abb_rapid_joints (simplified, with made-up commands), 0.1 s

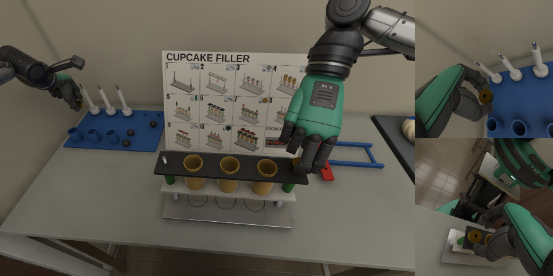R joints 93 39 -82 98 125 -108 -103, 372 -114 1024, 0 0 -100, -98 18 0, 39, tips 15 20 124, 24 74 126, 6 74 125, -10 41 66, -21 39 60. L joints 52 76 -51 86 54 -58 46, 547 533 917, 1 1 -100, -86 -52 -1, 24, tips 15 -27 124, 24 -66 125, 6 -67 125, -10 -41 58, -21 -40 53. Torso joints 268. Base. Head 11 43. Camera 124 15 1320, 65 14 -75, 19 -98 -2
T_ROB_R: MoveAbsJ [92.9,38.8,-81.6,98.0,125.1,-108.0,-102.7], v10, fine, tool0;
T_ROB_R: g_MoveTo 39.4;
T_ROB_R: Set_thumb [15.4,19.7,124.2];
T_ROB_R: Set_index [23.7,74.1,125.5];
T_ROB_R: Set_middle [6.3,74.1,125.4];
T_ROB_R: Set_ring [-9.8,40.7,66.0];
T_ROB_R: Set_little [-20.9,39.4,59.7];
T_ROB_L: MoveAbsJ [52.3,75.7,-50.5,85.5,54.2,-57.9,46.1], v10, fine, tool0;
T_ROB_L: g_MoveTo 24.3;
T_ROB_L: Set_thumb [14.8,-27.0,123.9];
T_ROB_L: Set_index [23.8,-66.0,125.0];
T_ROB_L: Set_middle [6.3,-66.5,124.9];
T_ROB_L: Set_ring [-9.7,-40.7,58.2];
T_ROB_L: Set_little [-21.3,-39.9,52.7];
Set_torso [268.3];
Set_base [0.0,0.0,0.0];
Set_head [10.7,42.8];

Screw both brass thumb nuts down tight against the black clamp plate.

T_ROB_R: g_MoveTo 40.0;
T_ROB_R: Set_index [23.7,73.3,125.0];
T_ROB_R: Set_middle [6.3,73.5,124.9];
T_ROB_R: Set_ring [-9.8,40.8,65.6];
T_ROB_R: Set_little [-20.6,39.5,59.3];
T_ROB_L: MoveAbsJ [50.9,80.2,-49.9,91.3,60.9,-55.0,38.7], v300, fine, tool0;
T_ROB_L: g_MoveTo 9.3;
T_ROB_L: Set_thumb [16.1,-43.8,118.9];
T_ROB_L: Set_index [22.6,-58.3,123.1];
T_ROB_L: Set_middle [6.2,-58.6,122.1];
T_ROB_L: Set_ring [-9.7,-41.7,56.2];
T_ROB_L: Set_little [-21.1,-40.6,51.9];
Set_base [0.0,0.1,0.0];
